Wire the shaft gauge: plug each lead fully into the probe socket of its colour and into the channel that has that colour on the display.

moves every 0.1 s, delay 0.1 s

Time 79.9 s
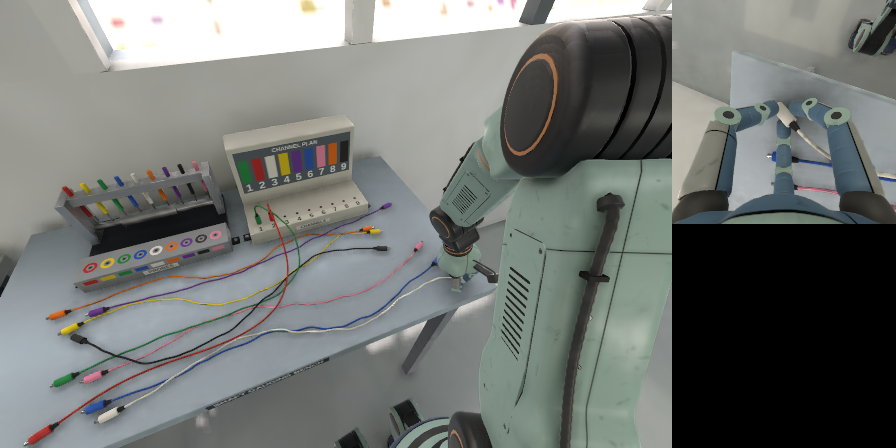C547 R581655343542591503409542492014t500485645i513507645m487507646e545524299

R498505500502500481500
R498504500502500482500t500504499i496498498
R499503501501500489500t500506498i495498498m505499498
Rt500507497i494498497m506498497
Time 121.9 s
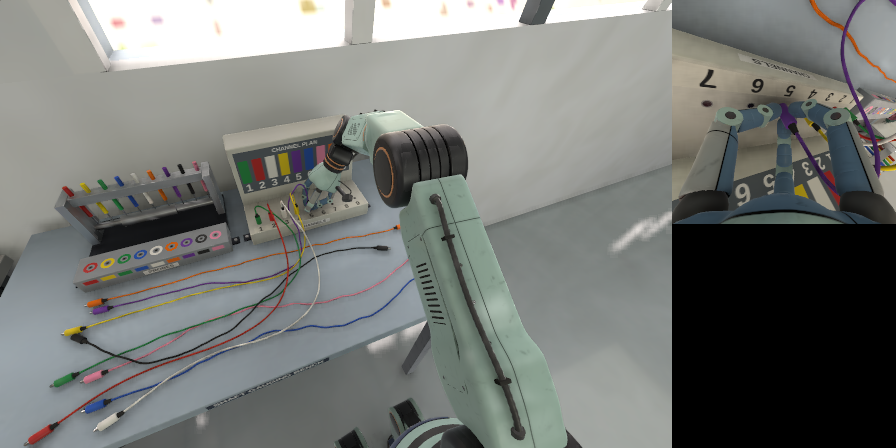C547 R481643401454588490415453477010t500488644i512508645m489507645e528557328

R500503500t500502499i496498498m504498498
R500501500500500500500t500499500i501500500m499500500
R500500501t500498500i501501500m499501500
R500498500501500498500
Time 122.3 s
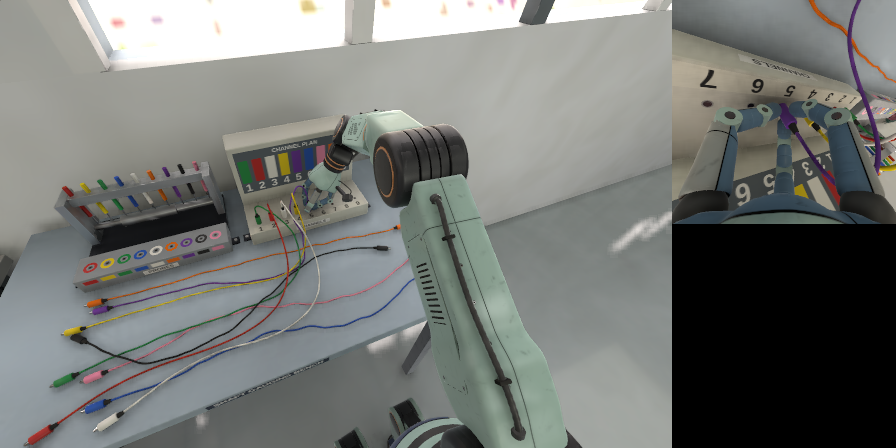C547 R482643400454588490415453477013t500487644i513509645m487508645e528557327

R500496500502500494500
R500494500502500490500
R500493500502500488500m501499499
R499493500503500488500
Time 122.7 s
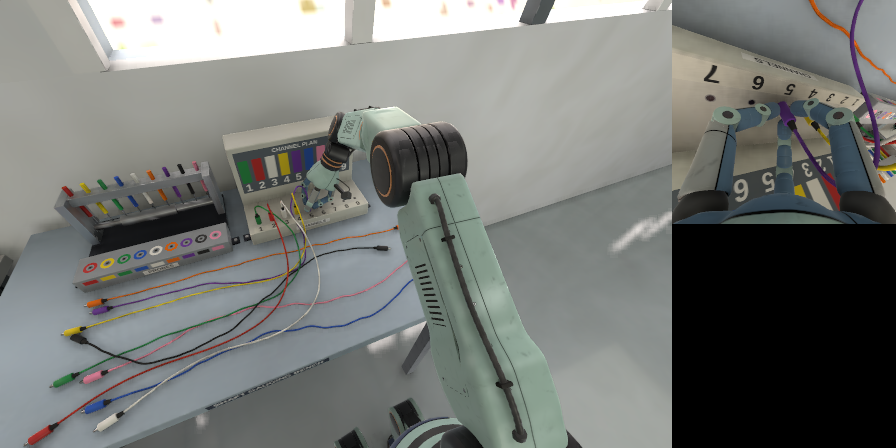C547 R482642400463593493410463476015t500486644i514509645m486509645e525555325

R498493500503500487500i499499499
R498492499503500487500
R497493499503500487500
R497493499503500487500
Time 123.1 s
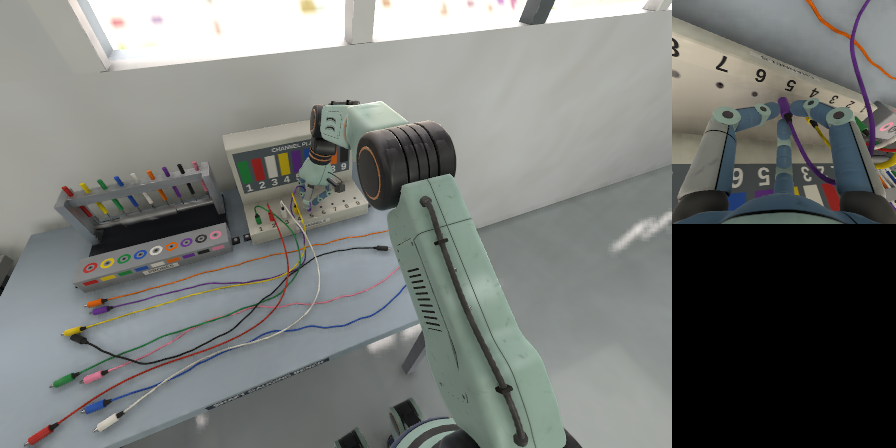C547 R482639400482598497405481475014t500486644i514509645m487508644e520554323

R496494499502500487500t500498501i501501501m498501501
R496494499502500489500t500496502i502501502m497502502
R497497499501500493500t500495503i503501502m496502502
Rt500496502
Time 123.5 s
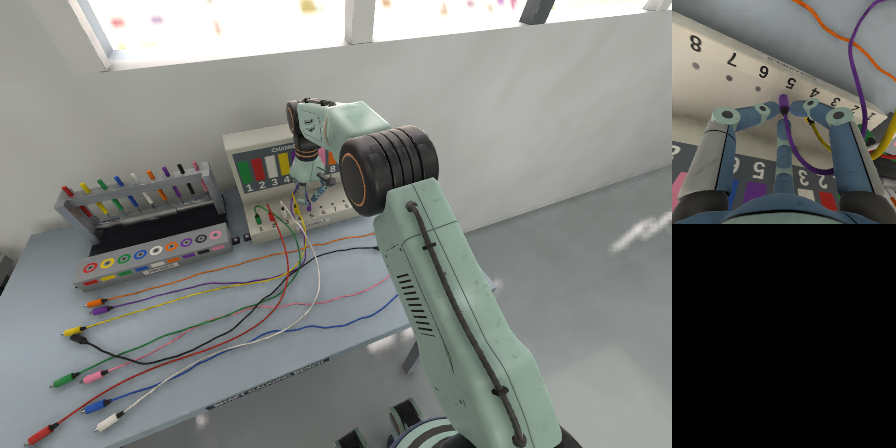C547 R481636400499600500403499474018t500484645i515509646m485509646e516555322

hold
Rt500504500i496498500m503498500
hold
Rt500505500i496497500m504498500
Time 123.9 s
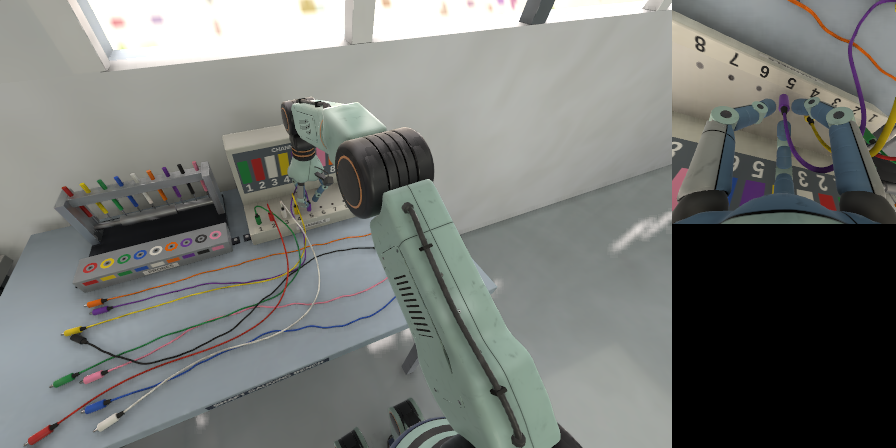C547 R481636400500600500403500474019t500483646i515509647m485509646e515556322

R500501500t500505500i496497500m504498500
Rt500504500i496497500m504498500
Rt500503500m504498500
Rt500503499i495498498m504498498
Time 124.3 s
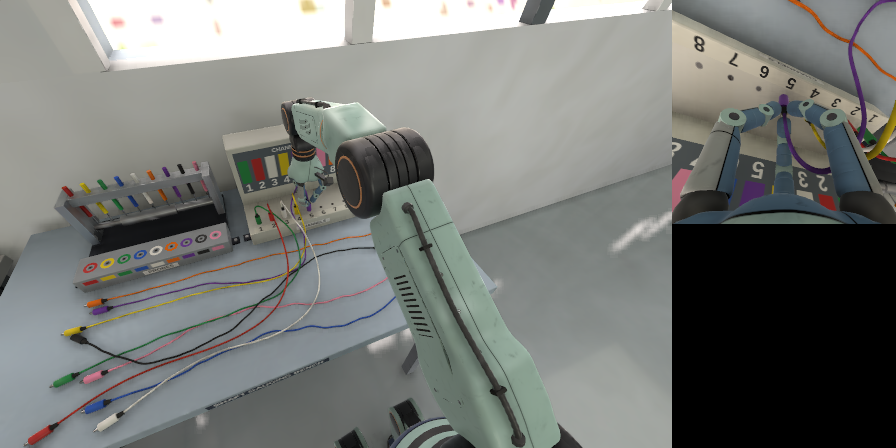C547 R481636400500600500403500474008t500489646i510505647m489506646e515556322

Rt500509496i489494493m510494494
Ri488494493m510494494
Ri490494494
hold
R500500500
R500501500i491495495m508495496
R500504500t500506497
R500507500
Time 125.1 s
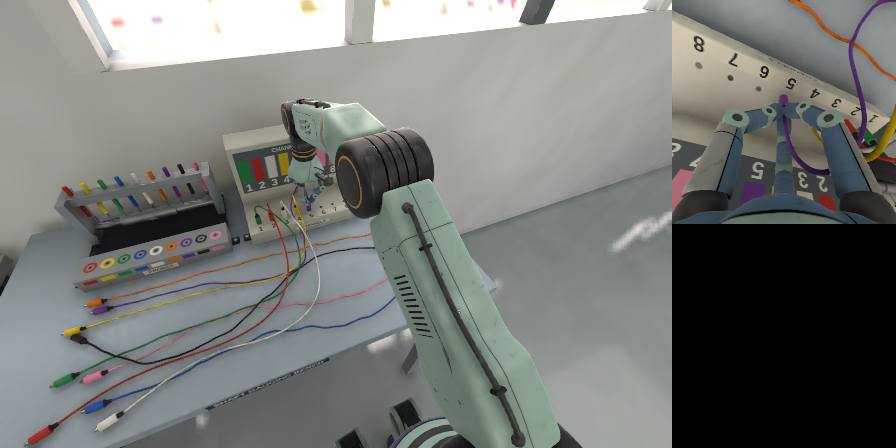C547 R481636400500600500403500474002t500491646i508504646m492505645e515556322

R500509500
R500512500t500507496i490494494m509495495
R500512500t500508496i488494493m510494494
Rt500510495i487493492m512493493
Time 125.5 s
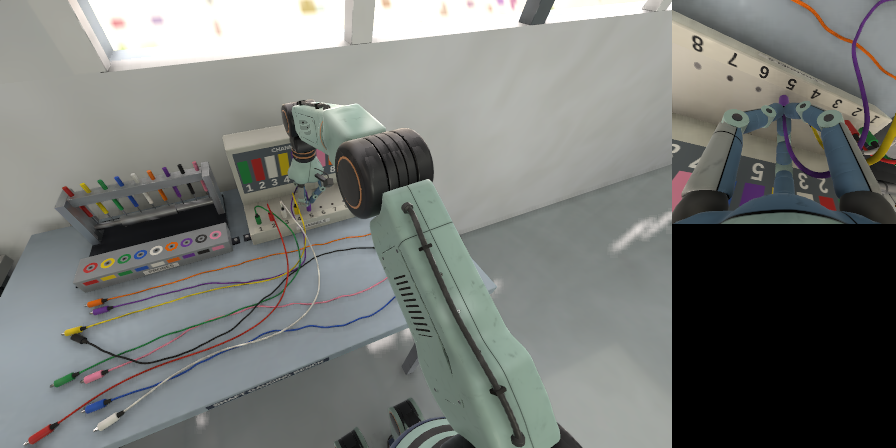C547 R481637401499600501403500474002t500491645i508504645m492505645e515556323

Rt500513493i483491489m516491490
Rt500515492i481489488m518490489
Ri481489487m518490488
hold
R500510500
R500505500t500507495i489494493m511494493
R500500499t500495499i502502499m498501499
R500498499t500487501i511506502m490506502
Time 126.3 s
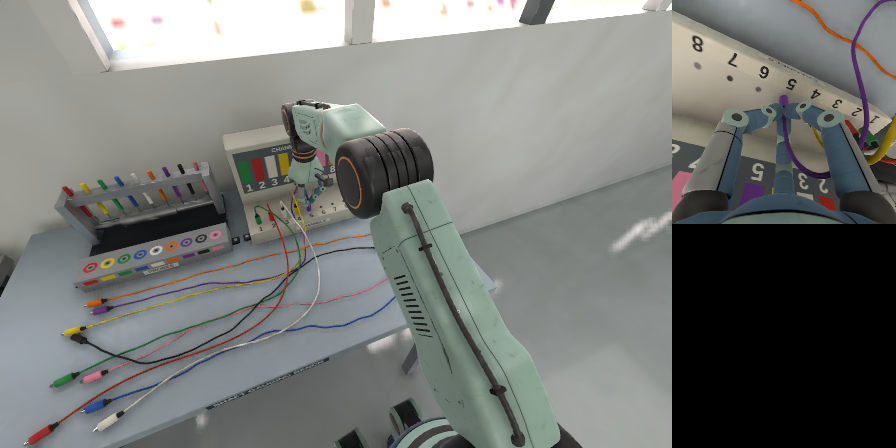C547 R481637400500600500403500474003t500490645i508504645m491505644e515556322

R501495499t500487502i513507502m488507502
R504487501
R510481503501500498500t500497501i504503501m496503501
R522479505502499494500
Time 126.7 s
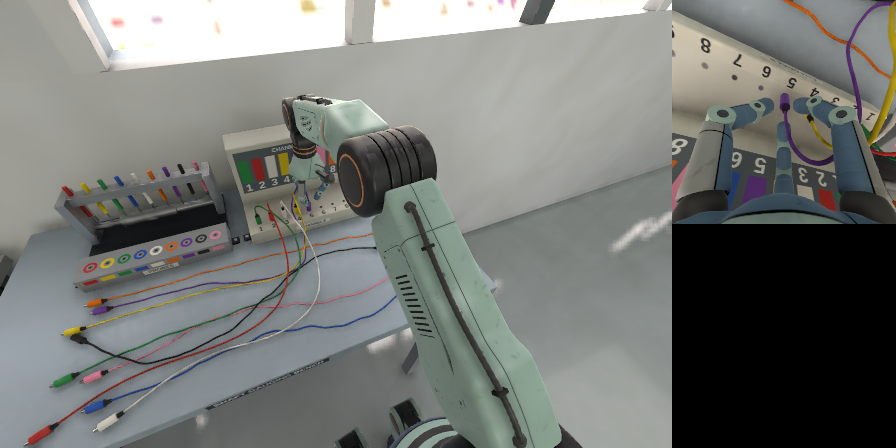C547 R483632400501600501403501474029t500478647i519511647m481511646e516554322

R533480503503499490500t500502500i498499500m501499500
R542487494503497491500t500501500i499500500m501499500
R546496484502494493500t500502499i498499499
R546503477501493494500t500501500i500499500
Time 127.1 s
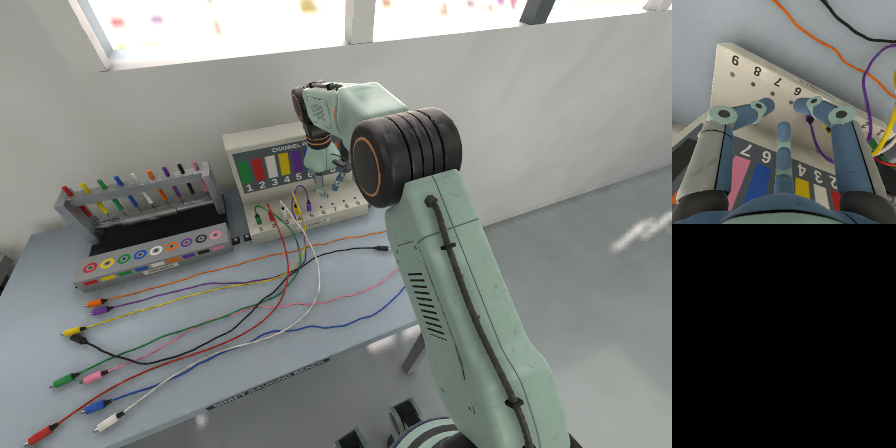C547 R500626398513599505406514469026t500479647i518511647m481511646e522543316

R544507473501492496500i499499500m501500500
R544508471501492497500
R544509470501492498500t500501500m501499500
R544510471500492498500
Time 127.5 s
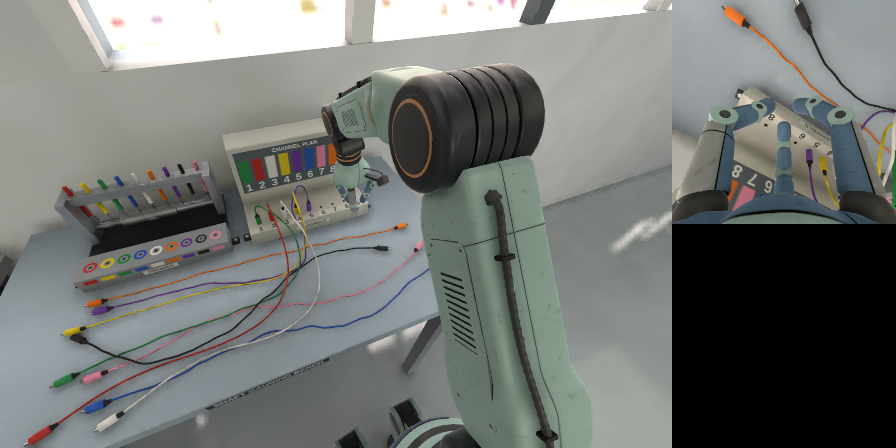C547 R520630386516598509411518459024t500480647i517510647m482511646e530530305

R543510471500492498500i499500500m501499500
R542509471500492498500
R543509470501491498500t500501500
R543510470501491498500t500504499i495497498m505497498
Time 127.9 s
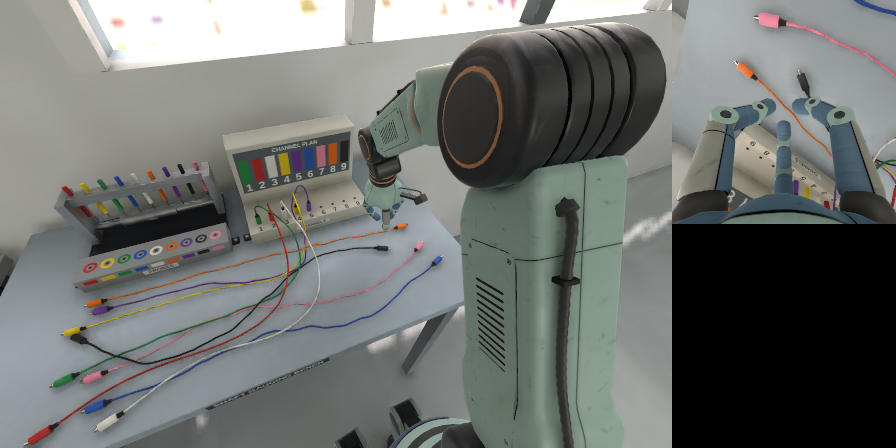C547 R538634373517598512417521448023t500481647i517510647m483510646e537522295

R543511470501492497500t500501500i499499500m501500500
R543512471501492497500t500503499i496497498m505498498
R542513473501493498500t500499501i501501501m499501501
R538515477501494498500
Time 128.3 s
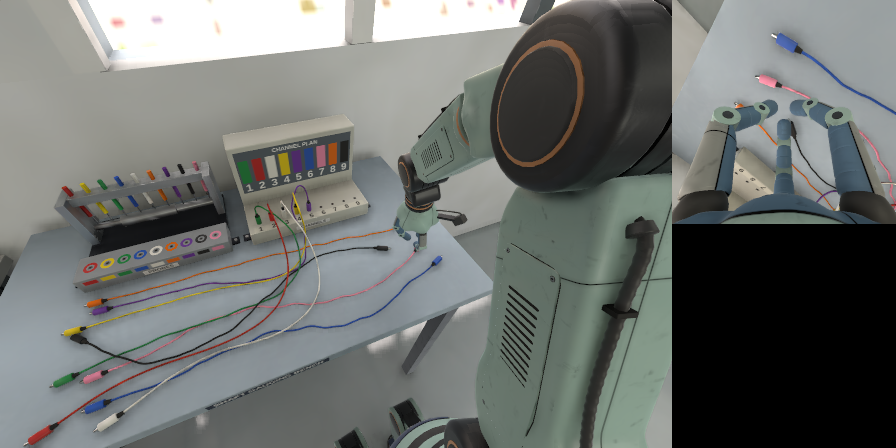C547 R557639361518597516425524438016t500483646i514508645m486508645e543518288

R530515483501495498500
R520512489500496498500
R512508494500498498500i501500500
R505504497
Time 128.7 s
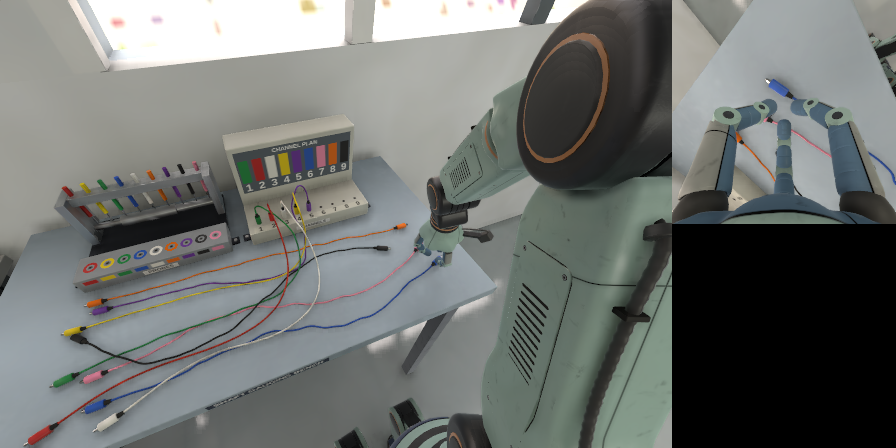C547 R567644355519597518429526434020t500482647i515509647m485509646e545518288

R502501499
hold
hold
hold
R503508505500501501500
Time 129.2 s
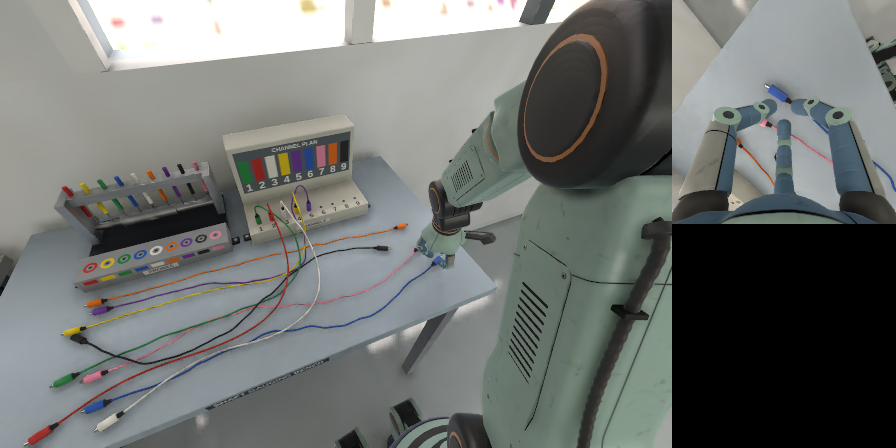C547 R567645355519596518429526434020t500482647i516509646m485509646e545518288

R506516509499502502500
R506519508498502502500
R505517506498501502500
R503515503499500502500
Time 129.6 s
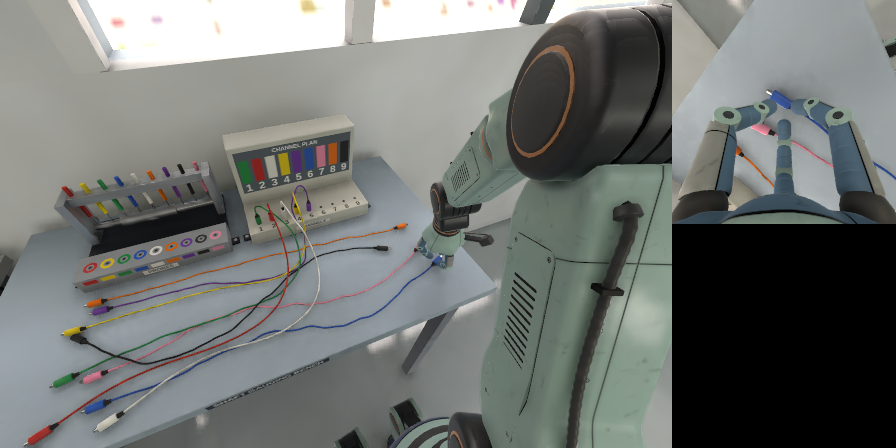C547 R569651358517597516427523435020t500482647i516509646m485509646e547522296

R502511501
R503506502
R504505503t500499500
R504505503501500497500
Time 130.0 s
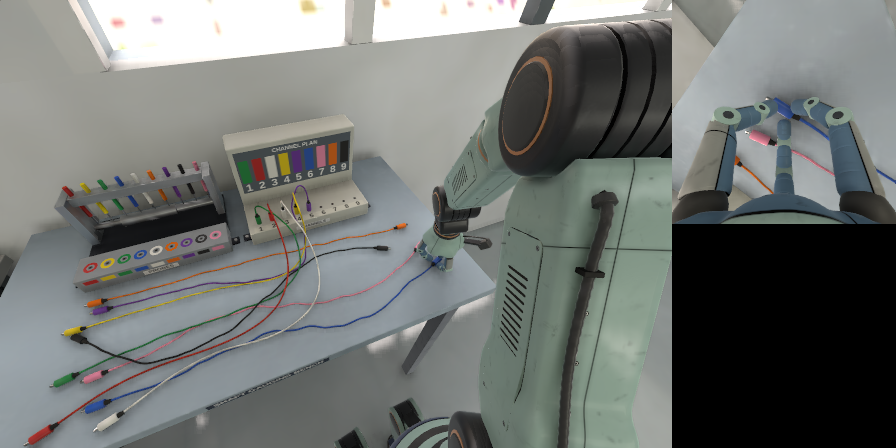C547 R571654359516597516427522435018t500485645i516509646m485509646e548524299

R504505503504500495500i499500500m500499500
R502505501506500493500t500501500i495497498m505497498
R500505499507500492500t500504499i493496497m507496497
R499504499507500492500
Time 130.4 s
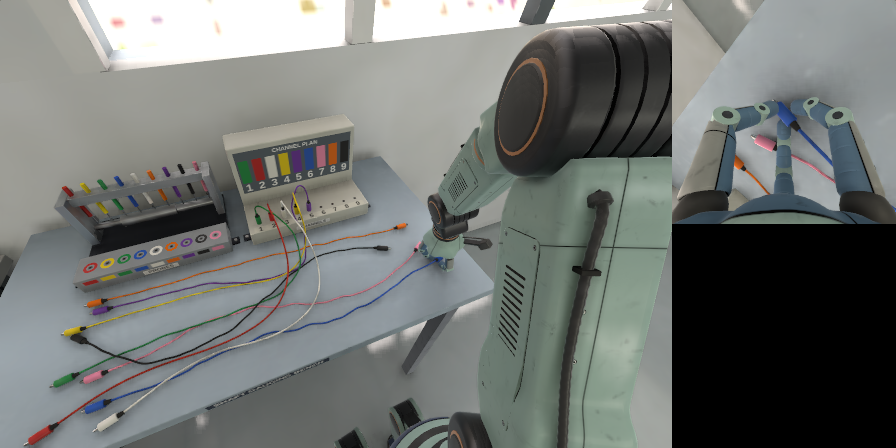C547 R572655360524594522430533437015t500485645i514508646m486508646e546523299

R498504498507500492500
R498504498508500491500
R498504499508500491500t500504499i495497498m505497498
R499504499509500489500t500505498i494497497m506497497
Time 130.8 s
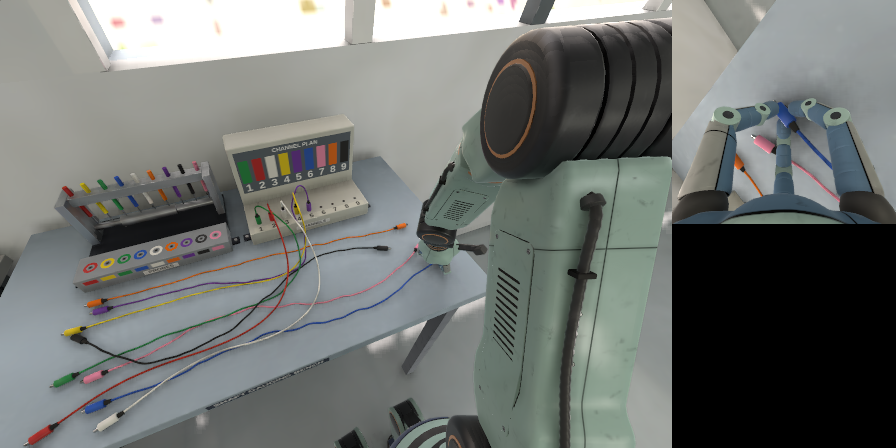C547 R572655360536587533435549442013t500485645i513507645m487507645e543524299

R499504498511500487500
R498503500509500491500t500507497i493497496m507497496
R499502501505500496500
hold
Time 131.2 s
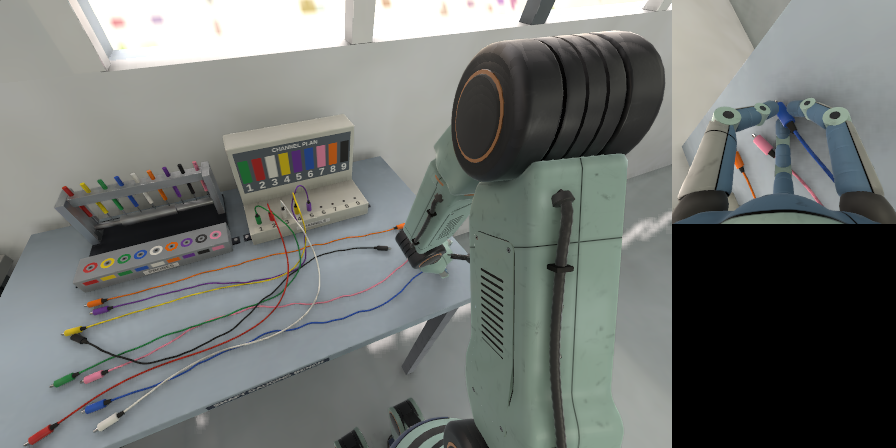C547 R571656360548576543443565449012t500485645i512505644m488506644e540526302

hold
R499492502499501502500
R497482503497502504500t500511494i488495494m512495494
R492473506495503506500t500512494i487493493m513493493
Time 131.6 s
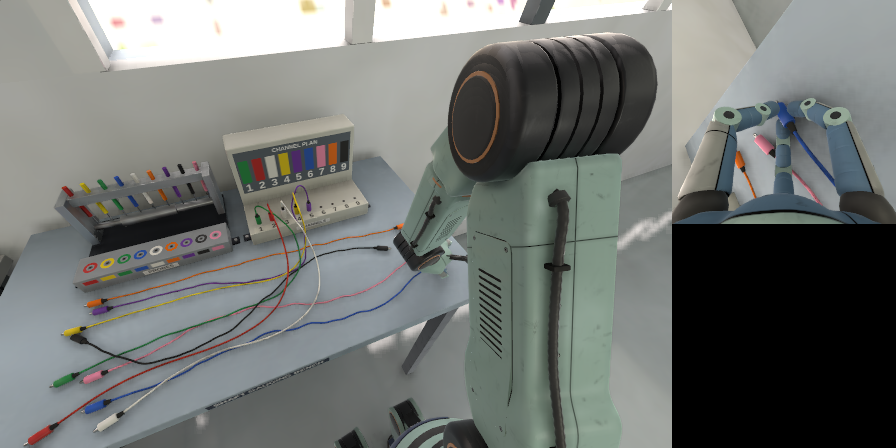C547 R571653360547577542442563449012t500486645i512506644m488506644e540524298

R485470508493504508500m514492493
R476474513492505510500t500512494i486492492m515491492
R470481516491505511500i484491491m515491491
R465486517491505512500t500513493i483491490m516491490
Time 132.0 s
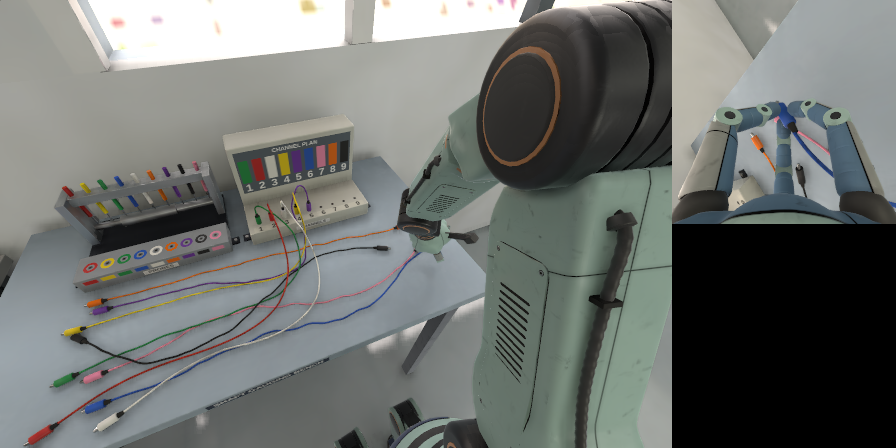C547 R563642364540586531431550448011t500487644i512506645m488506645e540520291

R462490518491505514500
R460492519491506515500
R459493519491506514500
R459494519491506514500
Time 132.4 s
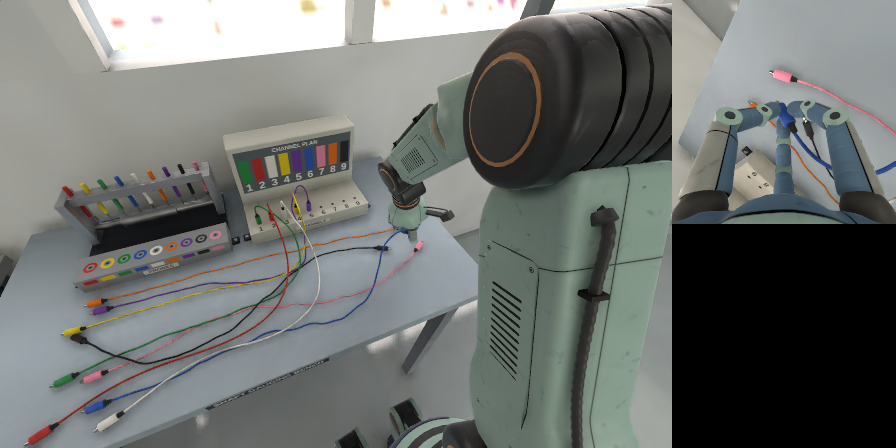C547 R546638372524596516419529449010t500487644i512506645m488506645e538523296

R459494520491506515500
R461494520492506515500
R461494519493506515500
R461495519493506515500
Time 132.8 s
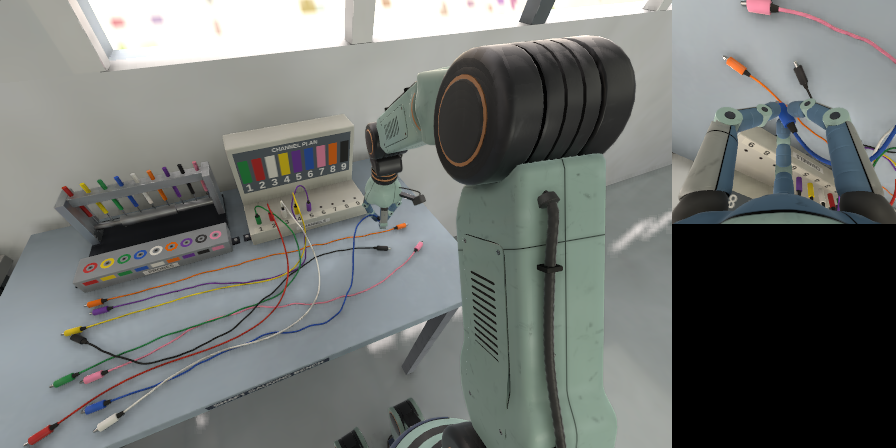C547 R528635380503600503411504455010t500487644i512506645m488506645e536529305

R461495519493506515500
R461496520494507515500
R462497521494507516500
R462499523494506516500
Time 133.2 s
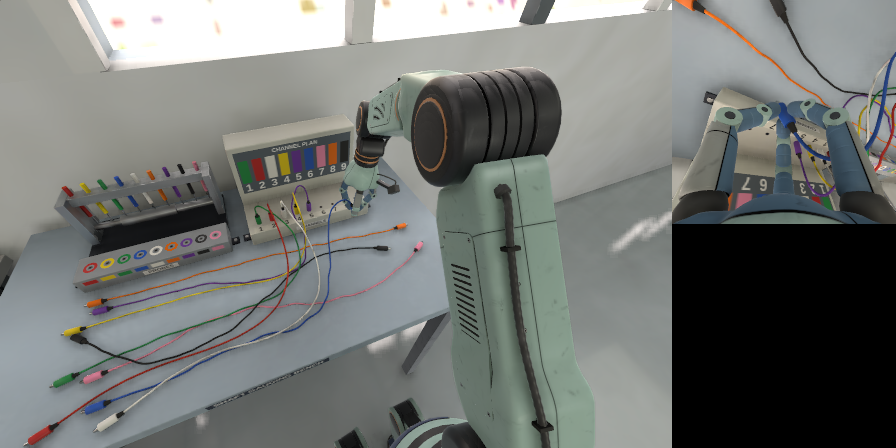C547 R510632389481598494409481464010t500487644i512506645m488506645e534538315

R463502527495507516500
R469507527496506514500t500514492i484492491
R476511526497505511500
R484511521497504508500
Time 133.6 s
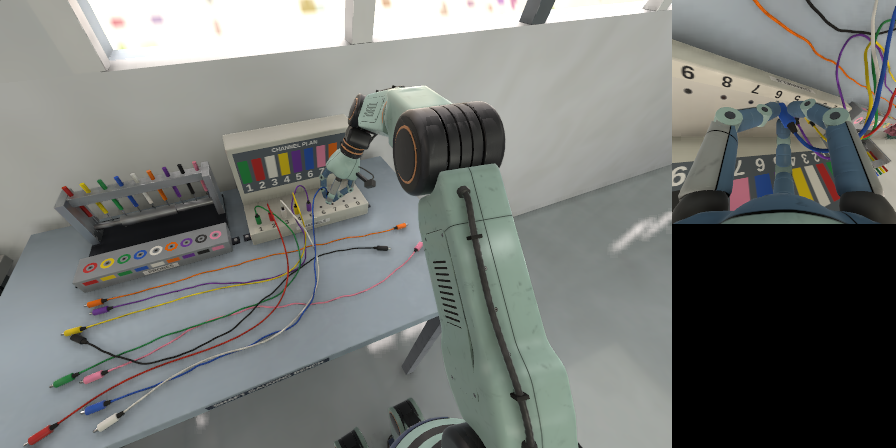C547 R494633400460591489413459473010t500487644i512506645m488506645e532552326

R491508514498503505500
R496505507
R499502502500501501500
hold
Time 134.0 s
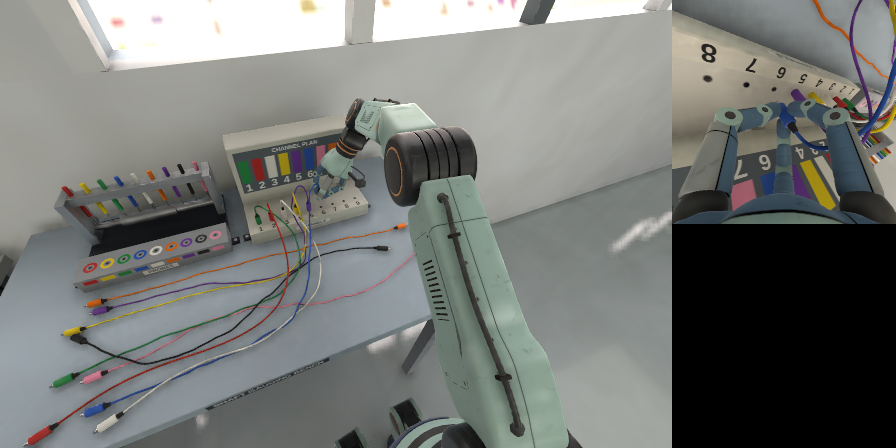C547 R490636405454588489415453477010t500487644i512506645m488506645e532559329

R501500500500500501500
hold
R500501500
hold
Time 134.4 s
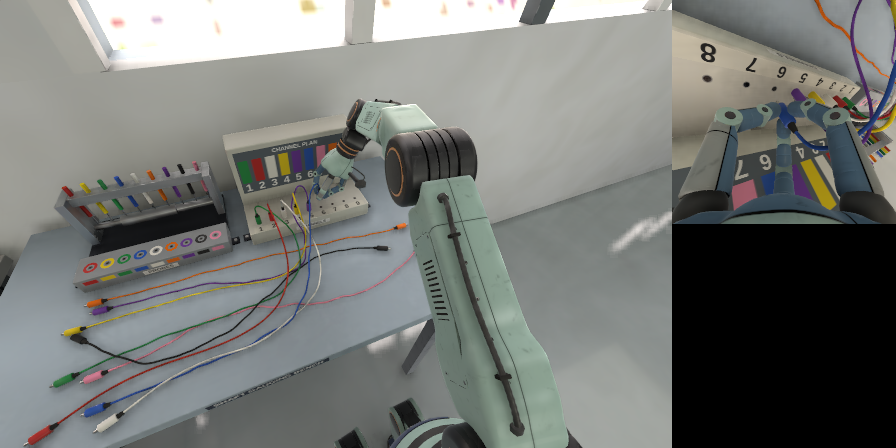C547 R490636405453588489415452477010t500487644i512506645m488506645e533558329

hold
R503505496499500502500
R505510493498499503500
R503510496
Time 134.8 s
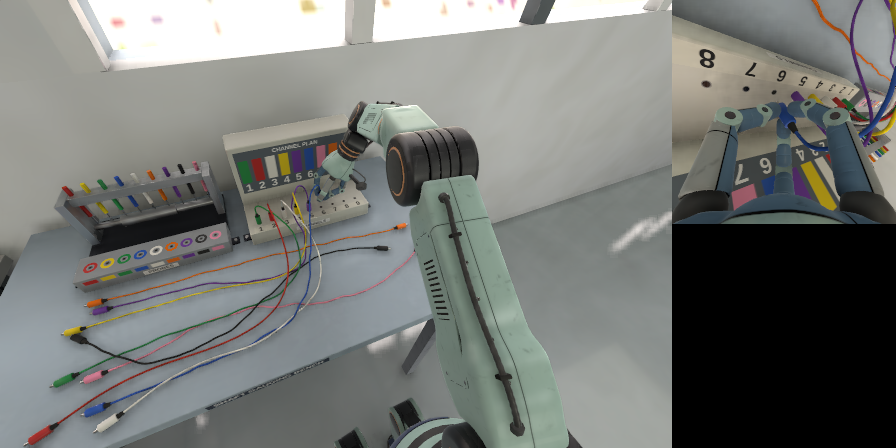C547 R491638404452587487417450477010t500487644i512506645m488506645e533558330

R499508500499500501500
R498507501
R498507501500500499500
R499506500502500495500
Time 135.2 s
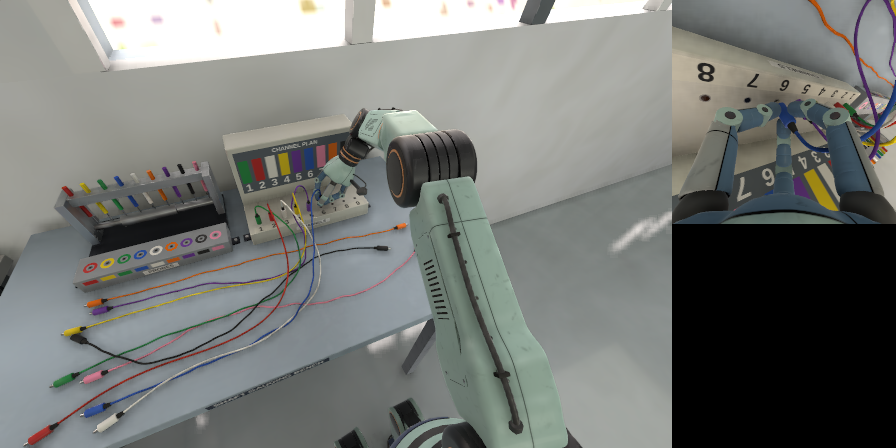C547 R490641404451586487417449477010t500488644i512507645m488506645e533560330

R499507499503500491500
R499508499503500488500
R499509500503500487500
R499509500502500490500
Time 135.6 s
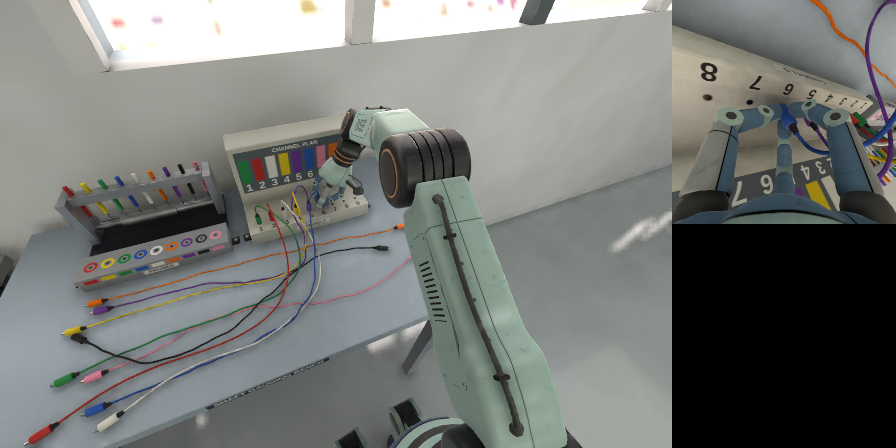C547 R490643404465593491410464475010t500489643i511508645m488508645e529558329

R500508500501500495500
R501508500500500497500
hold
hold
